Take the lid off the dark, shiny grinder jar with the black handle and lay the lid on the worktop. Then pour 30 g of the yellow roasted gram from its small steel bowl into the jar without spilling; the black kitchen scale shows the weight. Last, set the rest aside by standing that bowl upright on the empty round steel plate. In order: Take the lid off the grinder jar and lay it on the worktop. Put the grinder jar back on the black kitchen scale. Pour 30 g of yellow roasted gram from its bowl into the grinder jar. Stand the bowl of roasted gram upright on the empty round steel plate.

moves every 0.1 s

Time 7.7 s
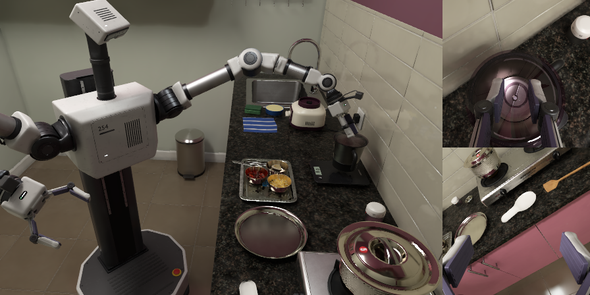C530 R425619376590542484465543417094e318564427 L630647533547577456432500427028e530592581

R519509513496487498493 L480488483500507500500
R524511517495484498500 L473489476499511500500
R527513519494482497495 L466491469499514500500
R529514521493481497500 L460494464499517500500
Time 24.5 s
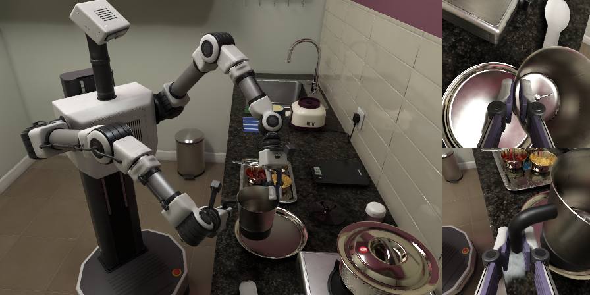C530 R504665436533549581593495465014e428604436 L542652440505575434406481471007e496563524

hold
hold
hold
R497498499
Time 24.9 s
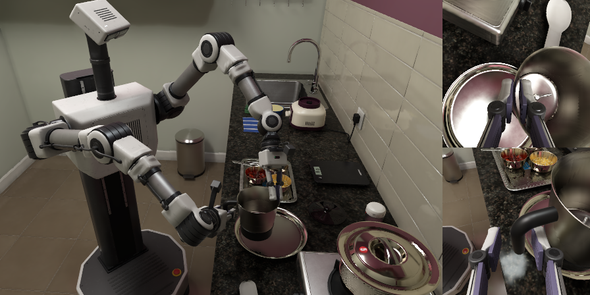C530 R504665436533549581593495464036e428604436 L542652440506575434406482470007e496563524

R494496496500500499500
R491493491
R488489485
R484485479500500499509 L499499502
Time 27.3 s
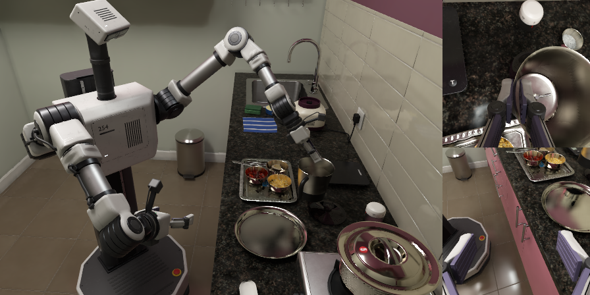C530 R470646411534548581593494465090e405585421 L589655500557575468472481406007e517570570

L538496545499482499500
L538496546500482499500
L538496547500482500500
L537495548500483500500
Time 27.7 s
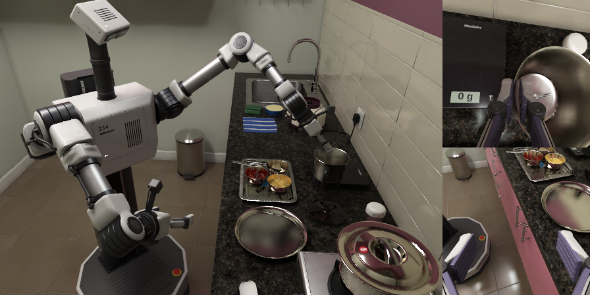C530 R470646411534548581593494465090e405585421 L604655517563576482495482402007e521577578

L536494549499483499500
L534495549499483499500
L531496548499483499500
L527500544499485499500
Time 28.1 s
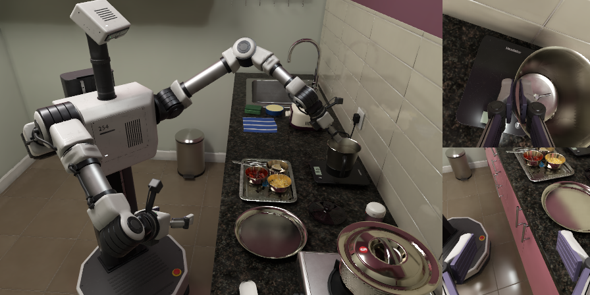C530 R470646411534548581593494465090e405585421 L618655536565576497516481403007e524583584

L521505537500488499500
L514512527500491499500
L507517517500494499500
L502519508
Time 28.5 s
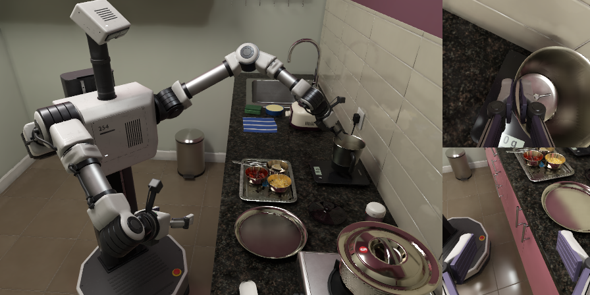C530 R470646411534548581593494465090e405585421 L625660547565576505529482406007e527588585

L499516503
L498511501
L498505500
L497502500
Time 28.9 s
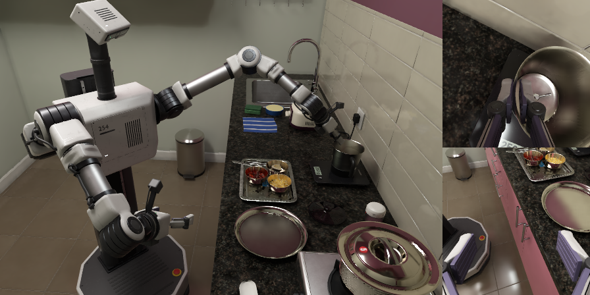C530 R470646411534548581593494465090e405585421 L625665548566575505529481406007e529591584

hold
L498501500500500500527
hold
hold
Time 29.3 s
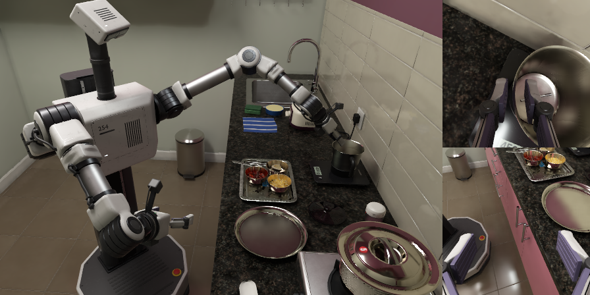C530 R470646411534548581593494465090e405585421 L625666548566575505530481406032e529591584

hold
hold
hold
hold
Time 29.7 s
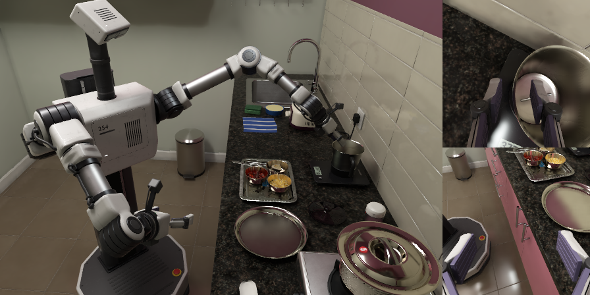C530 R470646411534548581593494465090e405585421 L625666548566575505529481406034e529591584

hold
hold
hold
hold
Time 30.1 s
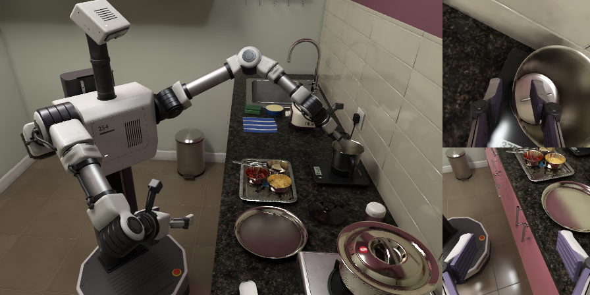C530 R470646411534548581593494465090e405585421 L625666548566575505529481406034e529591584

hold
R499500500 L498494501
L497488501
L495481499
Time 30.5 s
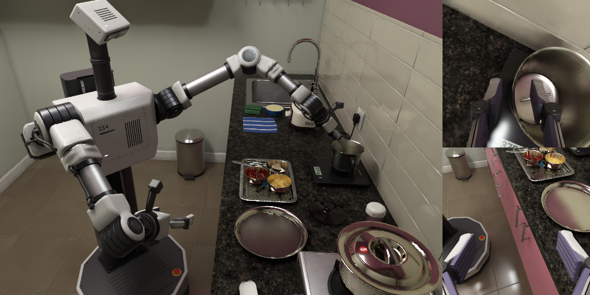C530 R470646411534548581593494465090e405585421 L625664548566575505529481406034e528590585

L491477496501501500500
L484478490502503500500
L476482485504505500500
R498499500 L466493478505506501500
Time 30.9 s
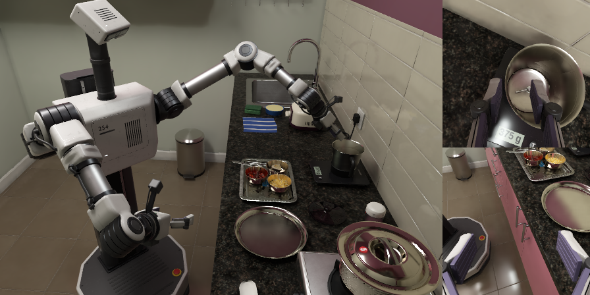C530 R470646411534548581593494465090e405585421 L620657545566575505526483405034e525586587

L458503472506508501497
L453511469507509501500
L451513468507509501500
L450515468507509501500
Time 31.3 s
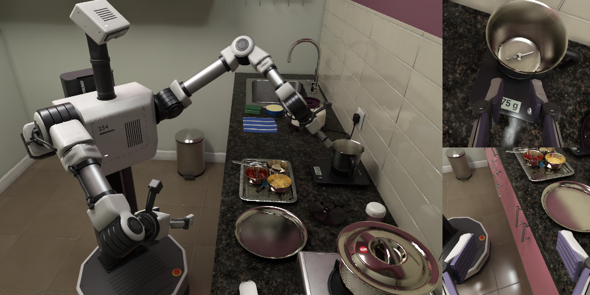C530 R470646411534548581593494465090e405585421 L604659533566575505516492402031e523580584

L450515467507509501500
L450515467508510501500
L450515466508510501500
L451515467507509501500
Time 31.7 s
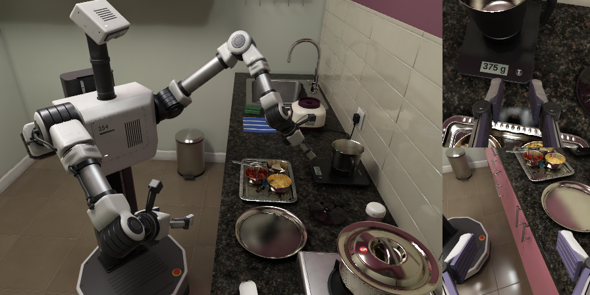C530 R470646411534548581593494465090e405585421 L585665521566575504504502400031e519572570

L451515467507509502497
L451515468507509502500
L452515468507509502500
L457513471506508501500
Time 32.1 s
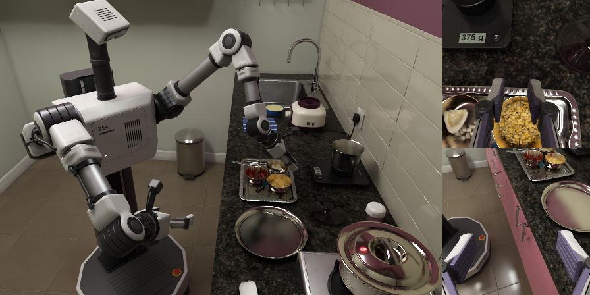C530 R470646411534548581593494465090e405585421 L567671508566575504493512401028e511565547

L464511476505507501500
L474507484503505501500
L483505490502504501500
L491503495
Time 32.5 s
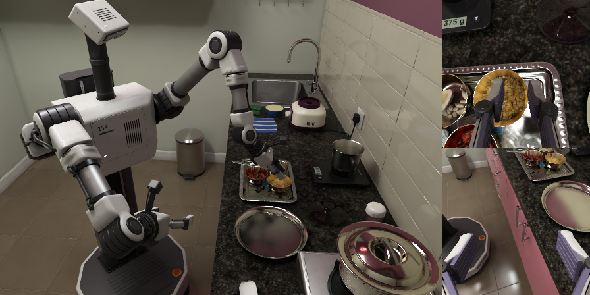C530 R470646411534548581593494465090e405585421 L557674501566575504486517403028e502564532

hold
hold
hold
hold
